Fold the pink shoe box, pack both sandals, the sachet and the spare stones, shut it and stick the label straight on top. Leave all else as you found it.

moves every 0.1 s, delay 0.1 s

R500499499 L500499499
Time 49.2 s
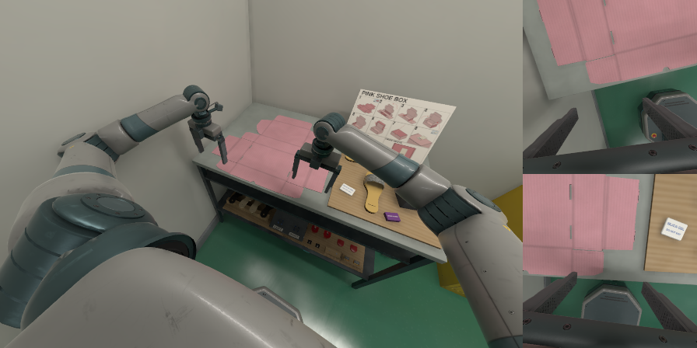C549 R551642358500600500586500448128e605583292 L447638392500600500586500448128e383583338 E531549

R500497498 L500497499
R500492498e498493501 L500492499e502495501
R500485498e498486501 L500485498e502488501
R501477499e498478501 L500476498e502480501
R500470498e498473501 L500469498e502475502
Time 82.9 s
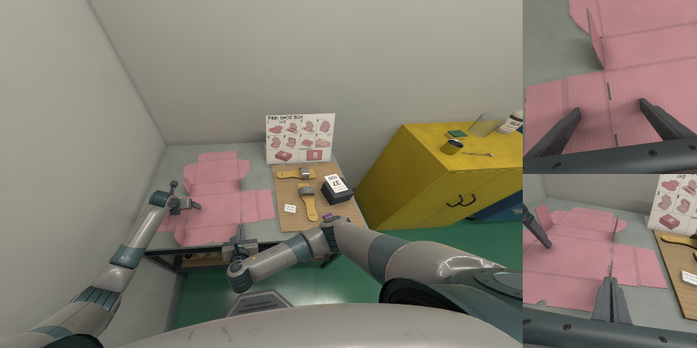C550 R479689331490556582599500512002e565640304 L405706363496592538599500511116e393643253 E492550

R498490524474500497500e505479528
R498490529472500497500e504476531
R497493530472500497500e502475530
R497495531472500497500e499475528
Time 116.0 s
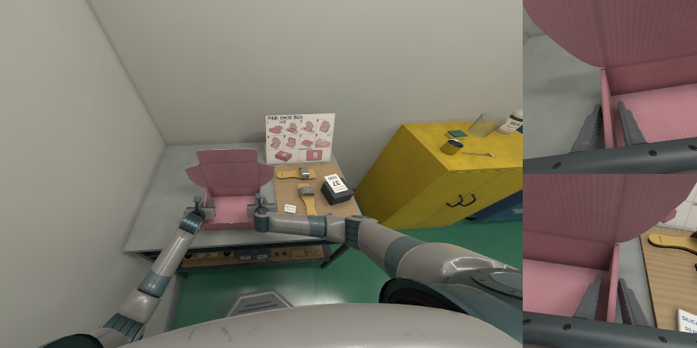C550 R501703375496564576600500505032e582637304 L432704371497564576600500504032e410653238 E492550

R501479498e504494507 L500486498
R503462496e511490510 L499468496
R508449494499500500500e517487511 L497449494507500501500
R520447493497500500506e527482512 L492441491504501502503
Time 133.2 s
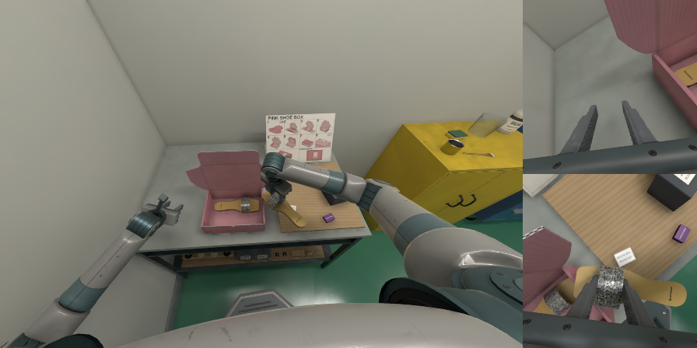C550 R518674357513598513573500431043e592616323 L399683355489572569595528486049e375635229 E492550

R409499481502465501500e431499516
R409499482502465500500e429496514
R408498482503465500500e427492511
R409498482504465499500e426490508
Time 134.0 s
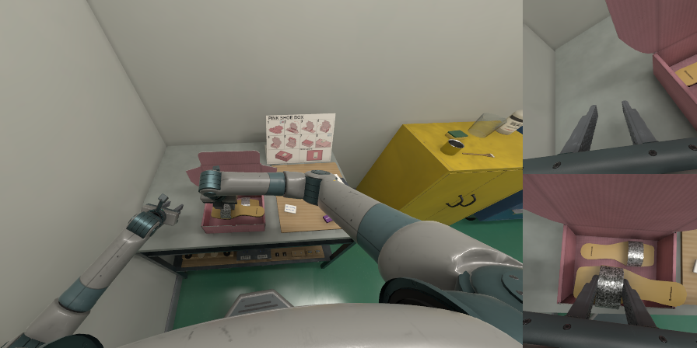C550 R462674346501597524600499499043e549613330 L400684355489572569595527486049e376635229 E492550

hold
R499498499
hold
hold
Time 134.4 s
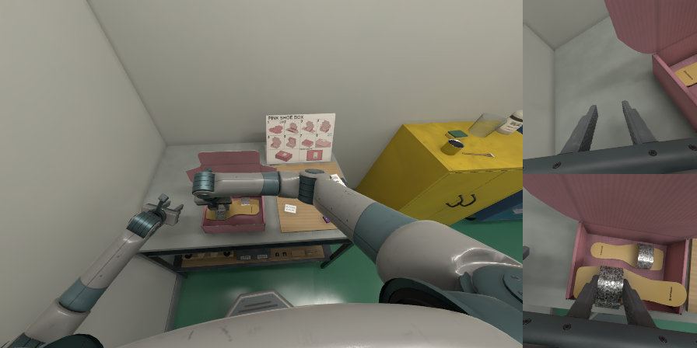C550 R458674345499597524600500505043e544612330 L400683355489572569595528486049e376635229 E492550

hold
hold
hold
R503498498
hold
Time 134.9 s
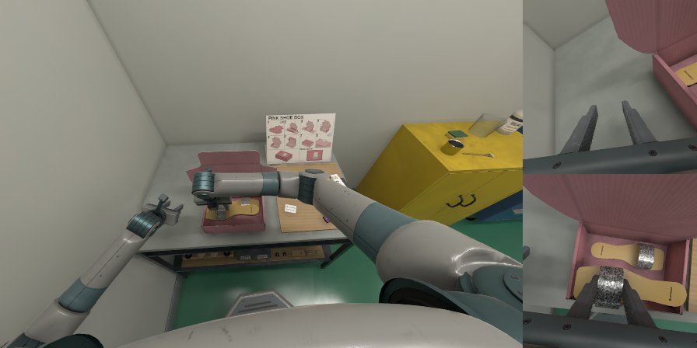C550 R458674345499597524600500505043e544612330 L400684355489572569595527486049e376635229 E492550

hold
hold
hold
R501520499
R501541499
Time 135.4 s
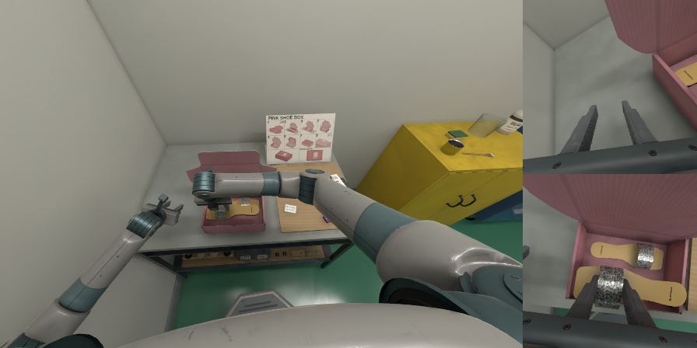C550 R458674345499597524600500505043e544612330 L400683355489572569595527486049e376635229 E492550

R501559498
R501561498e497523481
R501555498e496519484
R501545499e496514487
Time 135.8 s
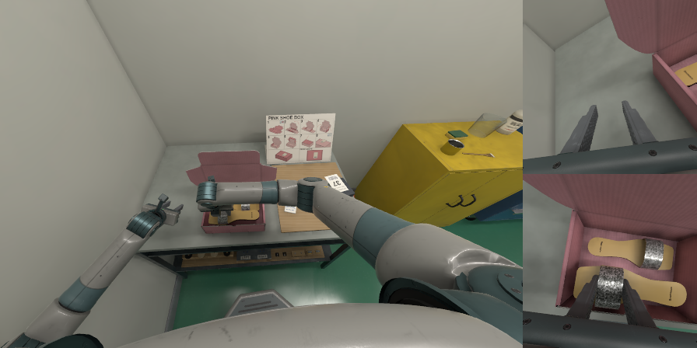C550 R458689345500597523600499505043e543618325 L400683355489572569595527486049e376635229 E492550

R502529499
R502514499501500501521
hold
hold
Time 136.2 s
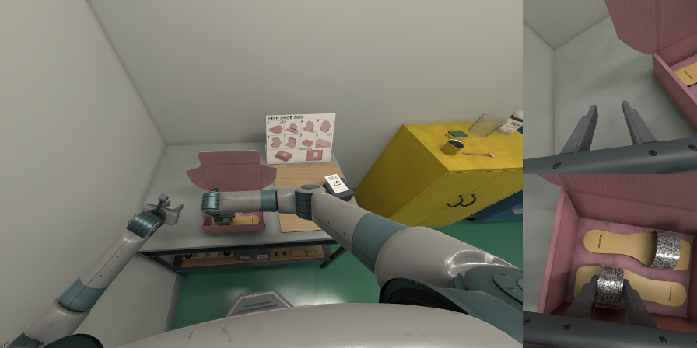C550 R458701345499597524600500505061e543622322 L400683355489572569595527486049e376635229 E492550

hold
hold
hold
R501477499
R501455499
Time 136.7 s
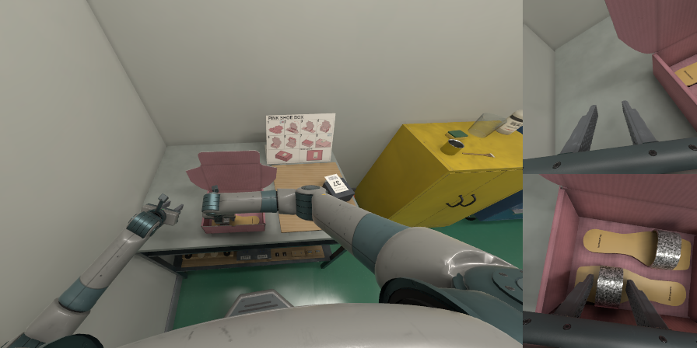C550 R458701345499597524600500505064e543622321 L400683355489572569595527486049e376635229 E492550

R505438501500501500500e506478520
R512439502500501500504e511477521
R527451505500503499500e523481519
R543466508501504499505e537488514
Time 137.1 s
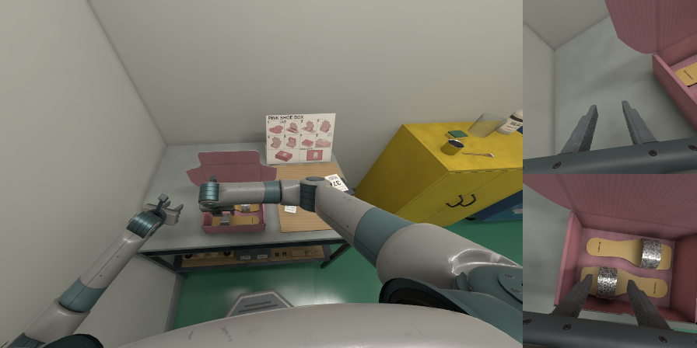C550 R460684345499597525600500504068e545617326 L400683355489572569595527486049e376635229 E492550

R563484512501506499500e554495508
R576497514501507499504e568498503
R585505516501508499500e576499498
R588508517502508500505e578498493
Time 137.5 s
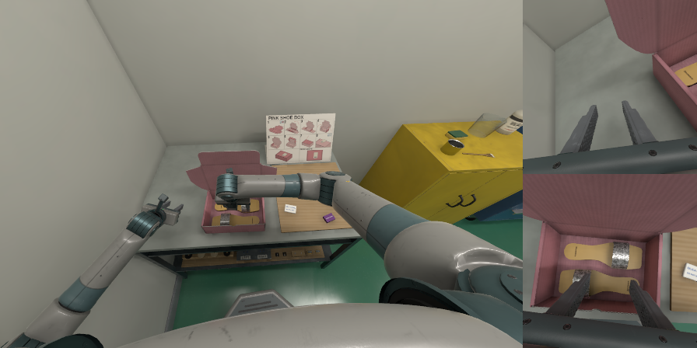C550 R479679349501597526600500498077e561614330 L400683355489572569595527486049e376635229 E492550

R589509517502508500500e579496489
R590510517502509499505e578493485
R590511517502509499500e575490482
R590510517502509499504e573487479
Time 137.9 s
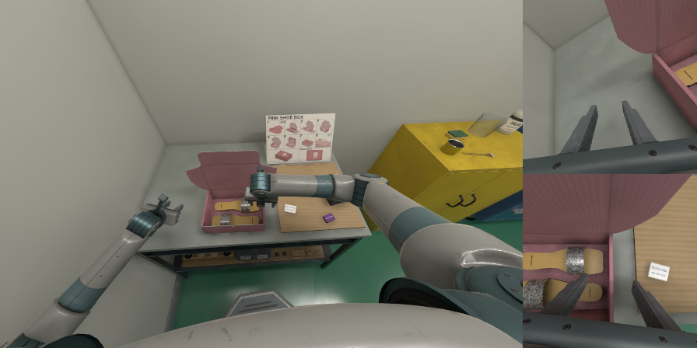C550 R507682355504596528599500489087e586613327 L400683355489572569595527486049e375635229 E492550

R589510517502508500500e571485476
R585509516503508500500e565484475
R562506511
R535503506
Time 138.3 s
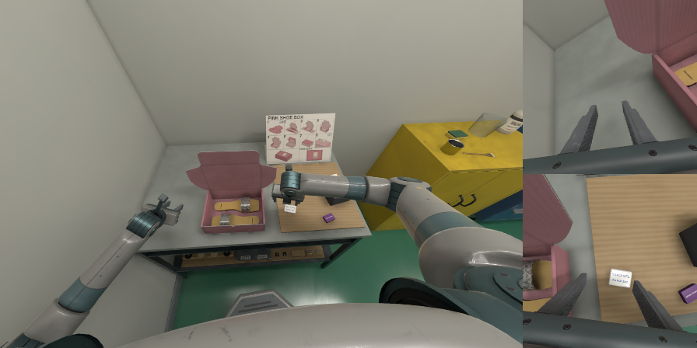C550 R535685361506595530598500479091e609609320 L399683355489572569595528486049e375634229 E492550

hold
hold
hold
hold
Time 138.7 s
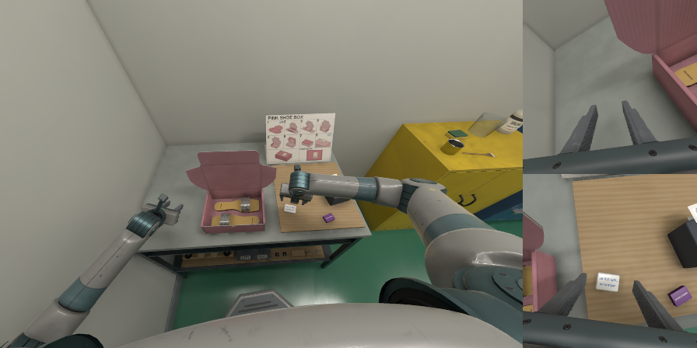C550 R540686362507595530598500478091e616607317 L399683355489572569595528486049e375634229 E492550

hold
hold
hold
R499499499
hold
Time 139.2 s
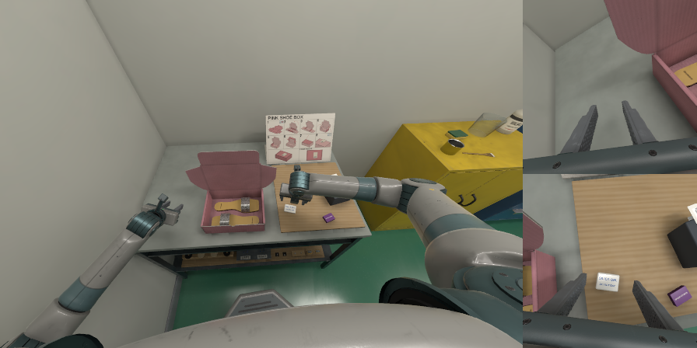C550 R540686362507595530598500478091e615607317 L399683355489572569595528486049e375634229 E492550

hold
hold
hold
R501518500500503500500
R501536500500505500500
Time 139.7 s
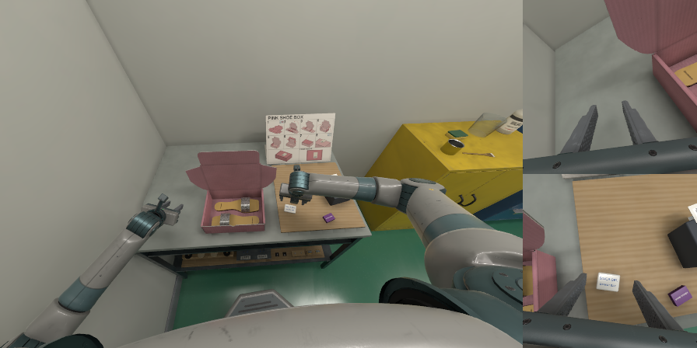C550 R540686362507595530598500478091e615607317 L399683355489572569595528486049e375634229 E492550

R501546500500505500500
R501542501500504500496
R500533500e490513496
R501525499e493509497
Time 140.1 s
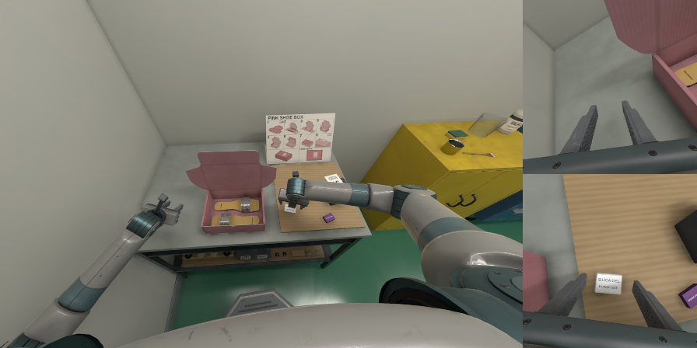C550 R540698362509595530596500473087e612613315 L399683355489572569595528486049e375634229 E492550

R500515499e496504499
R500507499501500500460
R500502499501500501460
R500500499500500500487
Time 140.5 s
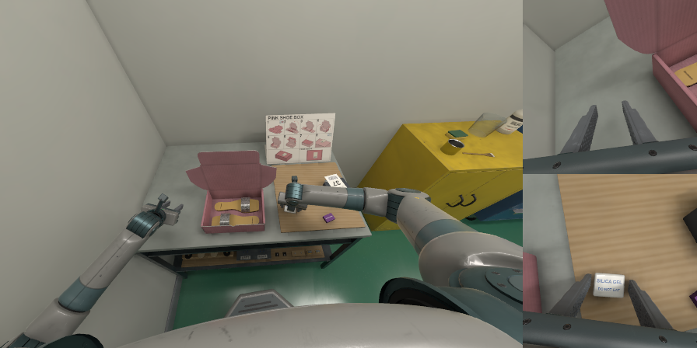C550 R540704362509595530596500472057e610615314 L399683355489572569595528486049e375634229 E492550

R501500499
R501497499
R501482499
R500465499
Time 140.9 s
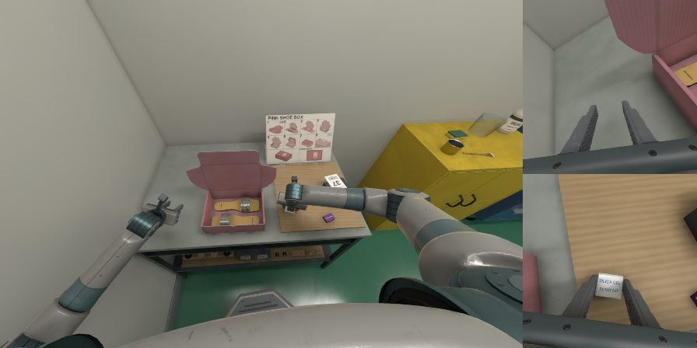C550 R540705362509595529596500472051e610615314 L399683355489572569595528486049e375635229 E492550

R495447500
R489440500500499500500e502478516
R475444500500497500500e489481522
R460453502500496500500
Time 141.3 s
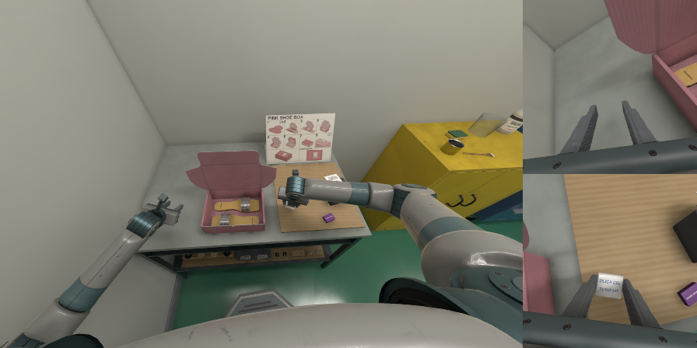C550 R539691362509595530596500473051e612611316 L399683355489572569595528486049e375635229 E492550

R441469502499494500500
R427481503499492500500
R416491503500491500500e427507527
R410495504501490500500
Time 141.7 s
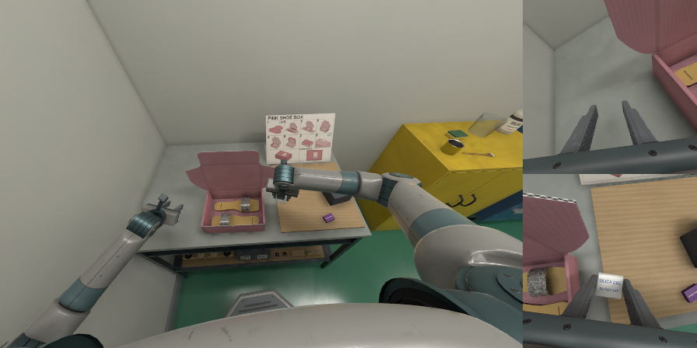C550 R523679363507595529598500478051e601609324 L399683355489572569595528486049e375635229 E492550

R408497504501490500500
R407498504500490500500e416502515
R407498504500490501500e415499511
R407498503501490501500e415495507
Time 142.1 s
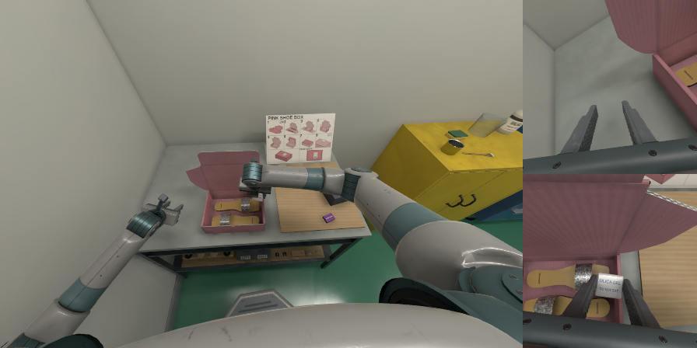C550 R494679365504595530599499489051e575611331 L400683355489572569595528486049e375635229 E492550

R407498504501490501500e415493501
R412498503501490501500e417491497
R432498502501492501500e436491495
R457498501
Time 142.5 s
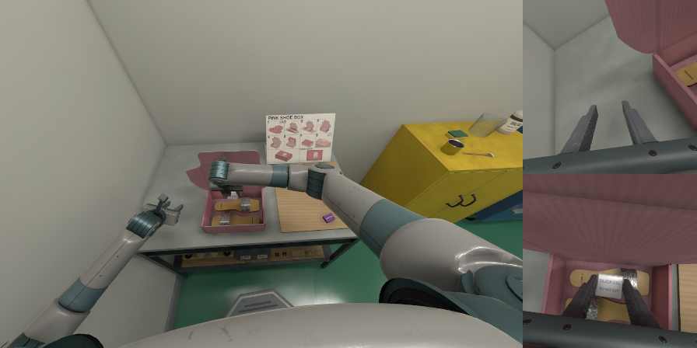C550 R461678366501595530600499501051e542608332 L400683354489572569595528486049e376635229 E492550

R480498500
R494499500
hold
hold
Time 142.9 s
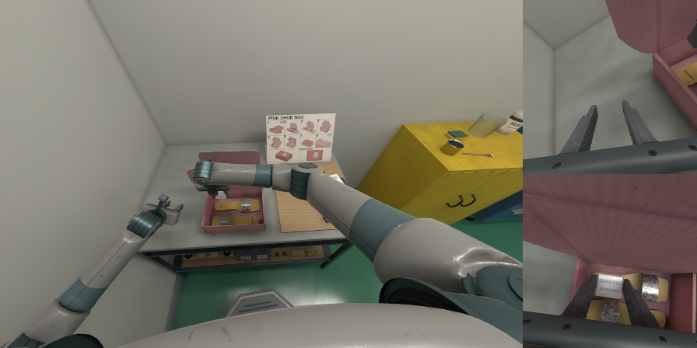C550 R453678367499595531600500504051e538607331 L400683355489572569595528486049e376635229 E492550

hold
hold
R501520499
R501541499
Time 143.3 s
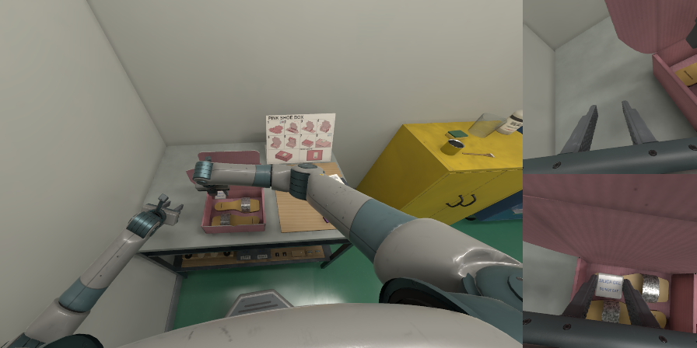C550 R453678367499595531600500504051e537607331 L400683355489572569595527486049e376635229 E492550

R502557499500499500500
R501557500
R501549499e490516484
R501538499
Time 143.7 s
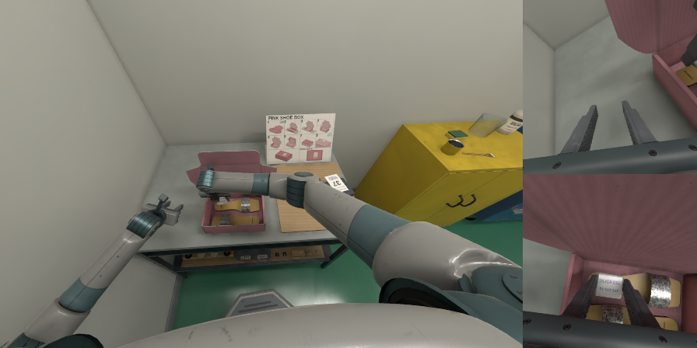C550 R453693367499595530600499504051e535613326 L400683354489572569595528486049e376635229 E492550

R501522499
R502511499500500501522
hold
hold
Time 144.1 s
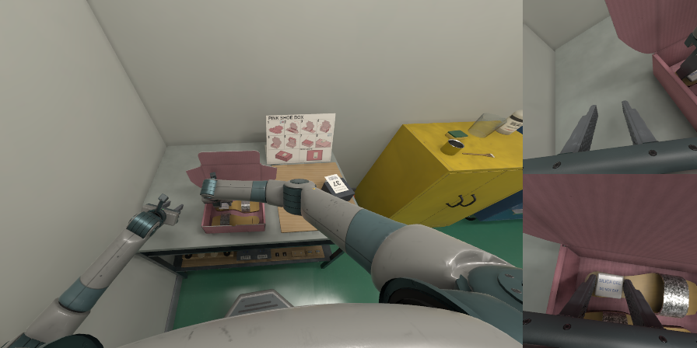C550 R453703367499595531600500505071e533616323 L400684355489572569595527486049e376635229 E492550

hold
hold
hold
R501477499
R501455499
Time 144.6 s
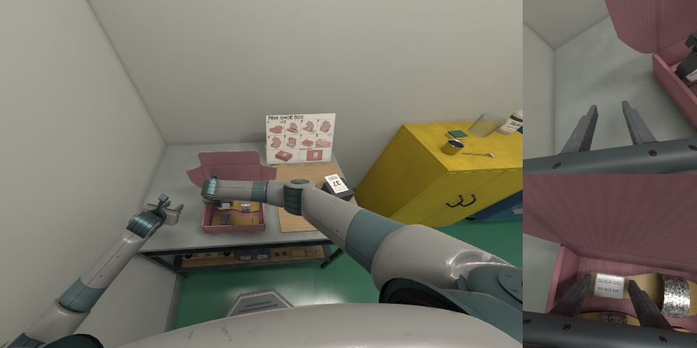C550 R453703367498595530600500505073e533616323 L400684355489572569595527486049e376635229 E492550

R503437499500501500500e512478521
R509436498500502500500e514477521
R521446496499506500500e522482519
R536459494498510500500e532490514
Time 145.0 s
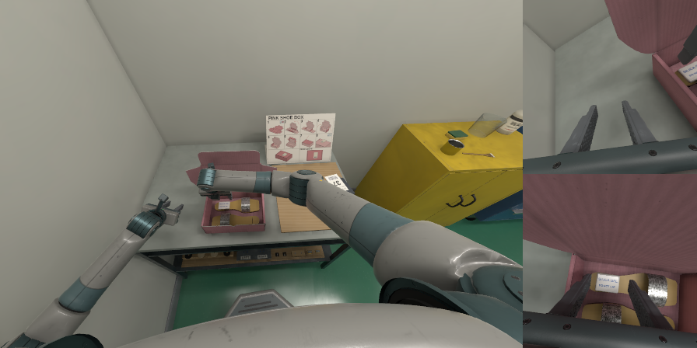C550 R455683367498595531600501503073e539610330 L400683355489572569595527486049e376635229 E492550

R555476491497515500500e545500508
R570488489497519500500e557508502
R582499487497522500500e565513497
R587504486497524500497e569515492
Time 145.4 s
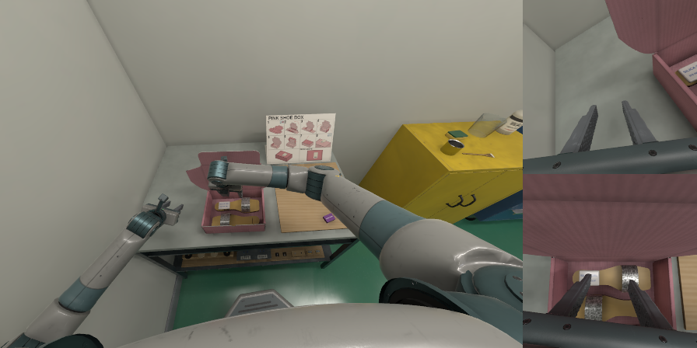C550 R471677364502596529599501487073e551610332 L400684355489572569595527486049e376635229 E492550

R590506486497525500500e570513488
R590507486497525500500e570511484
R590507486497525500500e569509481
R590507485498525499500e568507478
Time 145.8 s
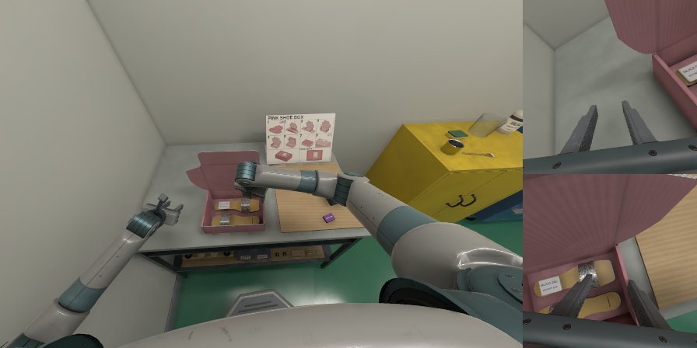C550 R498679360509597524592502461070e573614329 L400683355489572569595527486049e375635229 E492550

R590506486498525499500e567503476
R590506486499525498500e565500473
R589506486499525498500e564497471
R589507486500525498497e562494469
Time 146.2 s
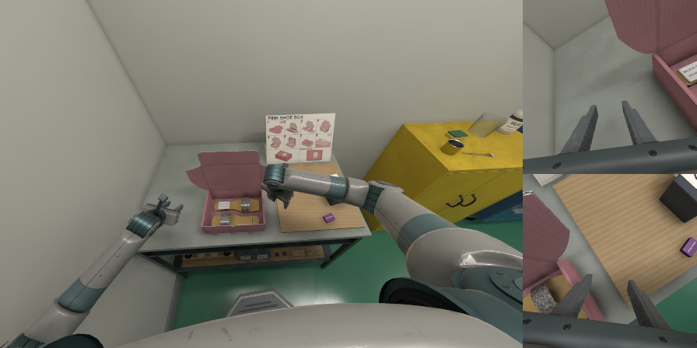C550 R527681356515597519578500438070e595616321 L399683355489572569595527486049e375635229 E492550

R589506486500525498500e561491468
R589506486501525498500e559488466
R589506486501525497500e557485465
R588506486502525497500e554482465
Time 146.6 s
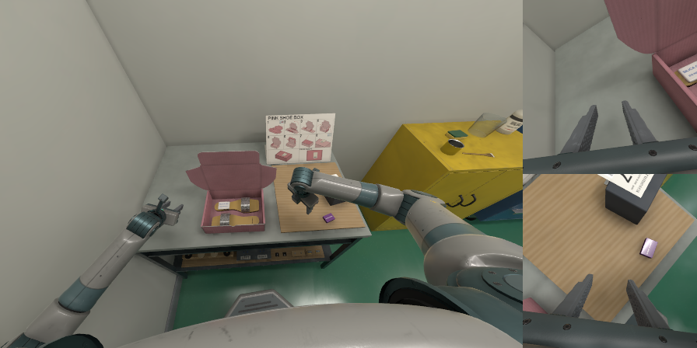C550 R555684352522597514558499418067e616614311 L399684355489572569595527486049e375635229 E492550

R588506487502524497500
R584505487502523497500
R561503490502517497500
R534501494
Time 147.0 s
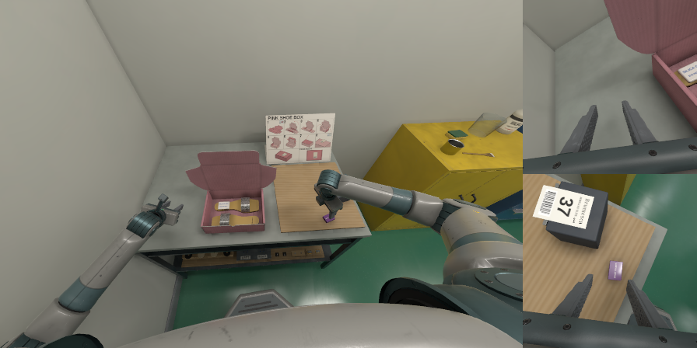C550 R582686349528596510534500406067e633607299 L399683355489572569595528486049e375635229 E492550

hold
hold
hold
hold
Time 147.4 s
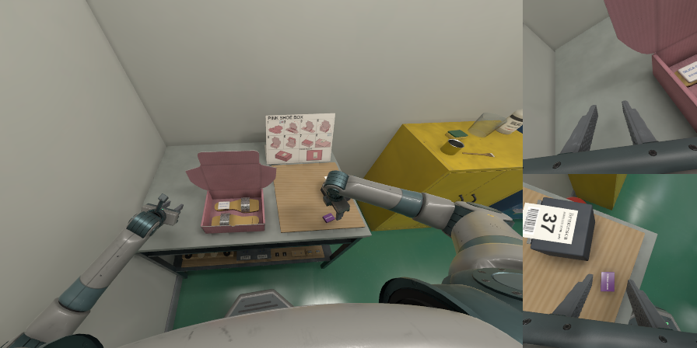C550 R588686348530595509529500404067e637605296 L399683355489572569595528486049e375635229 E492550

R501518500500495500500
R502535501500491500497
R503545501500489500500
R502541502501491500500e493512497
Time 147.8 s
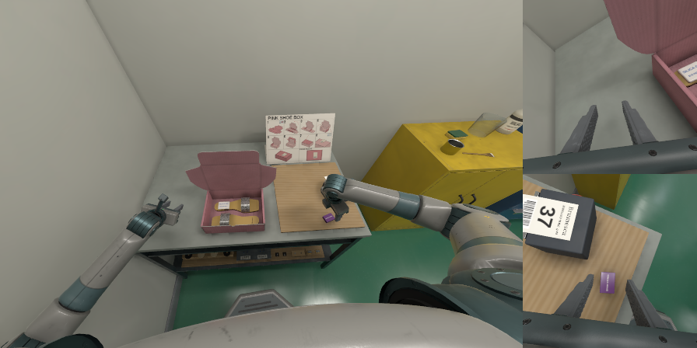C550 R588692348529595510534499406064e636607295 L399683355489572569595528486049e375635229 E492550

R501533501
R500525500
R500515499
R500508498500499500465
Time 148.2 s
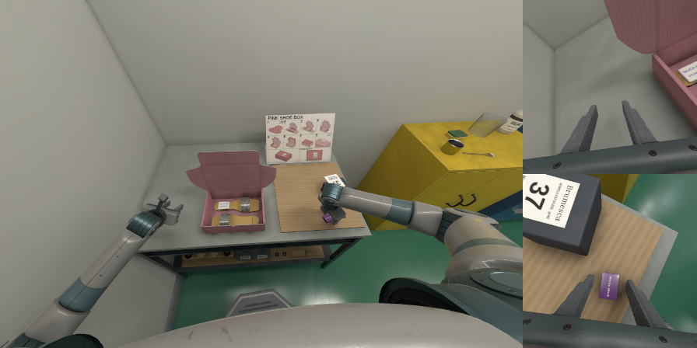C550 R589703349529595512540500408064e634610294 L399683355489572569595528486049e375635229 E492550

R500502499
hold
hold
R500496499
R500482499
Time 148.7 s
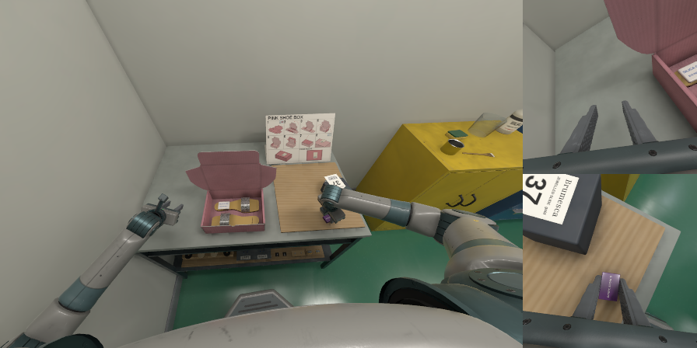C550 R589705349529595512541500409034e634611294 L399683355489572569595528486049e375635229 E492550

R499464499
R495447499500499501500
R488440499499497501500e509478510
R475444499499492501500e500484516
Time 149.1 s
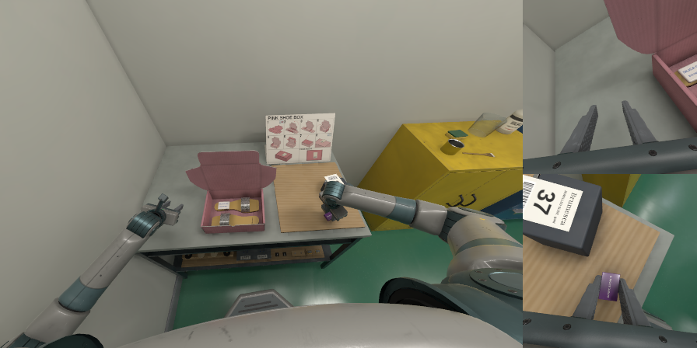C550 R588694349528595513541500409034e637606295 L399683355489572569595528486049e375635229 E492550

R460454498498487501500e489493522
R442469497497480501500e476506527
R427481497497475502500e464515531
R415491497498472502500e453521534
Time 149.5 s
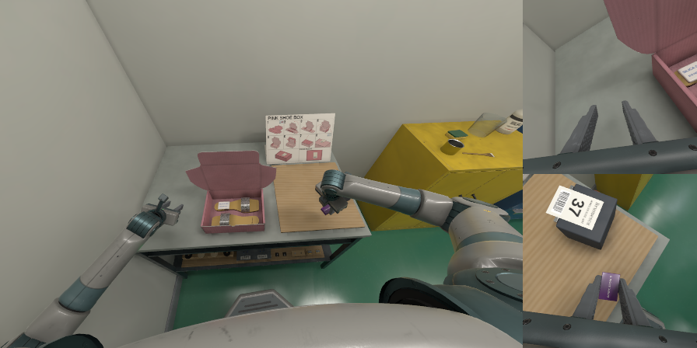C550 R577681349525596515552500414034e635604300 L399683355489572569595528486049e375635229 E492550

R410496496499470502500e446523534
R407498496499469502500e441522534
R406498497500468502500e438519533
R407499496500468502500e435516532
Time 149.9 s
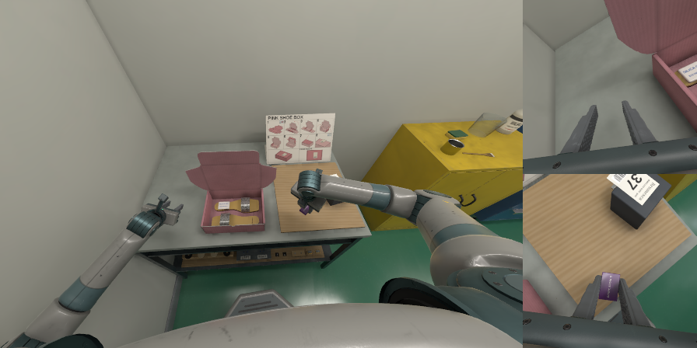C550 R546679347517597520579499439034e614613313 L399683355489572569595528486049e375635229 E492550

R407499497501468501500e433512530
R407499496502469501500e431509528
R407499496503469501500e429505526
R407498496504469500500e428502524
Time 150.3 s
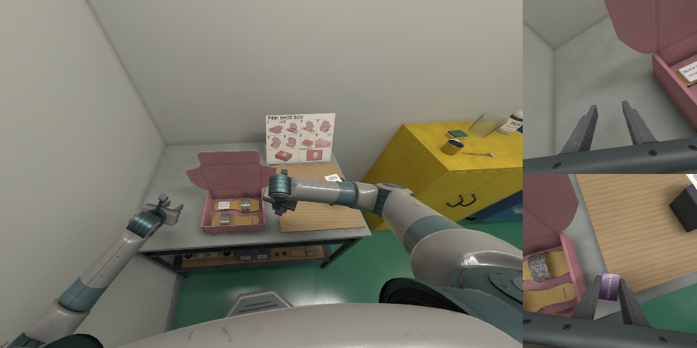C550 R520679347509597525594500466034e598616320 L399683355489572569595528486049e375635229 E492550

R411498496504470500500e430499520
R431498497503476500500
R456498498502484500500
R479499499
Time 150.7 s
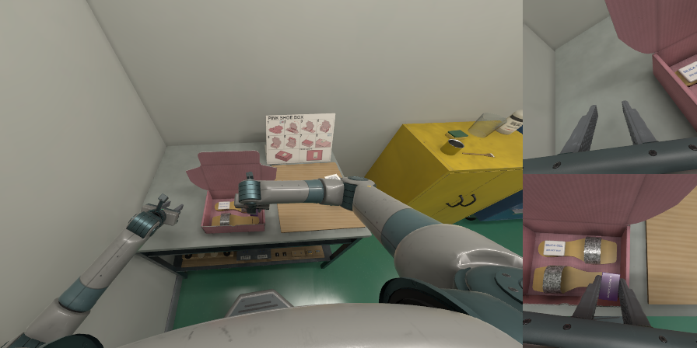C550 R492678346501595530600500498034e576616327 L400684355489572569595528486049e376635229 E492550

hold
hold
hold
hold
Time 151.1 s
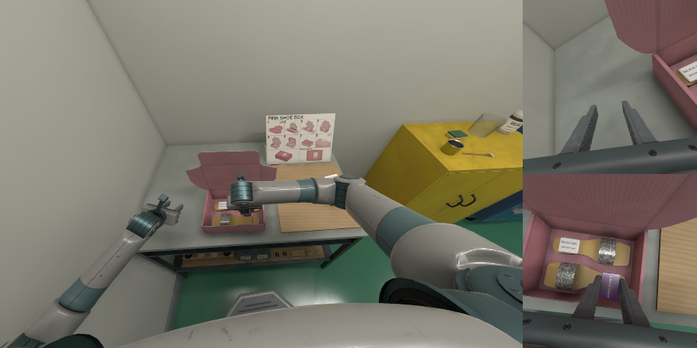C550 R486678346499595531600500505034e572616328 L400684355489572569595528486049e375635229 E492550

hold
R501520499
R502541499
R502557499e499520484
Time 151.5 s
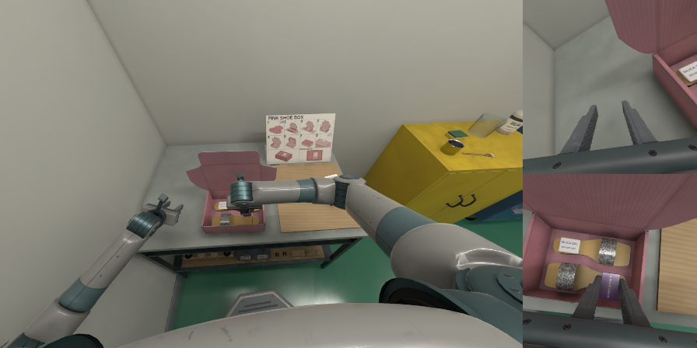C550 R486681346499595530600500505034e572618326 L400684355489572569595527486049e376635229 E492550

R502557499e498520484
R501549499e497516487
R501538499
R501523499
